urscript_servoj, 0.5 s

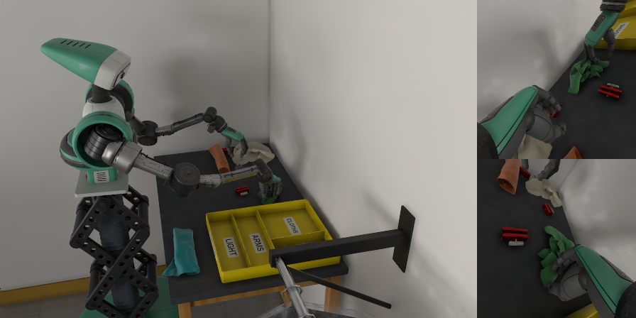R joints 60 17 -61 49 80 -52 -43, 619 -67 36, 1 2 -100, 53 85 2, 22, tips 15 28 125, 21 65 126, 4 65 125, -13 66 122, -28 68 109. L joints 25 28 -20 104 29 -74 9, 540 176 122, 6 -1 -100, -95 30 -6, 26, tips 15 -26 124, 21 -67 125, 4 -68 125, -13 -68 122, -27 -70 109. Torso joints 344. Base. Camera 218 -1633 1069, 16 87 -47, 98 -19 -3
servoj([1.0498, 0.3019, -1.0599, 0.8466, 1.4033, -0.9061, -0.7494]) # right
rq_move(196) # right
set_thumb([0.015, 0.028, 0.125]) # right
set_index([0.021, 0.065, 0.126]) # right
set_middle([0.004, 0.065, 0.125]) # right
set_ring([-0.013, 0.066, 0.122]) # right
set_little([-0.028, 0.068, 0.109]) # right
servoj([0.4423, 0.4863, -0.3568, 1.8203, 0.5145, -1.2976, 0.1577]) # left
rq_move(185) # left
set_thumb([0.015, -0.026, 0.124]) # left
set_index([0.021, -0.067, 0.125]) # left
set_middle([0.004, -0.068, 0.125]) # left
set_ring([-0.013, -0.068, 0.122]) # left
set_little([-0.027, -0.070, 0.109]) # left
set_torso([0.344])
set_base([0.000, 0.000, 0.0000])

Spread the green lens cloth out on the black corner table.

servoj([1.0389, 0.2567, -1.0517, 0.7645, 1.4080, -0.8768, -0.7963]) # right
set_thumb([0.014, 0.028, 0.125]) # right
set_index([0.021, -0.068, 0.125]) # left
